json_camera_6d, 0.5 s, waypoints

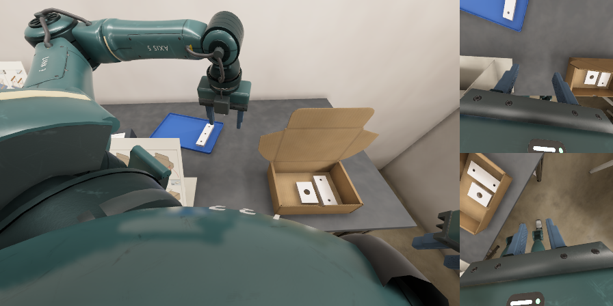R 369 177 301, 11 52 85, 77 49 -40, 36. L -12 -86 462, -1 49 87, 99 15 -8, 64. Base. Head 39 51. Camera 571, 0 -63 -78
{"right": {"position": [0.369, 0.177, 0.301], "rotation": [0.626, -0.700, 0.342, 0.771, 0.492, -0.404], "gripper": 0.036}, "left": {"position": [-0.012, -0.086, 0.462], "rotation": [0.171, -0.861, 0.480, 0.985, 0.153, -0.077], "gripper": 0.064}, "base": [0.000, 0.000, 0.000], "head": [0.676, 0.892]}

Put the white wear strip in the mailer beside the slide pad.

{"right": {"position": [0.369, 0.177, 0.301], "rotation": [0.626, -0.700, 0.342, 0.771, 0.491, -0.405], "gripper": 0.036}, "left": {"position": [-0.091, -0.137, 0.634], "rotation": [0.238, -0.835, 0.496, 0.971, 0.189, -0.148], "gripper": 0.064}, "base": [0.000, 0.000, 0.000], "head": [0.676, 0.892]}
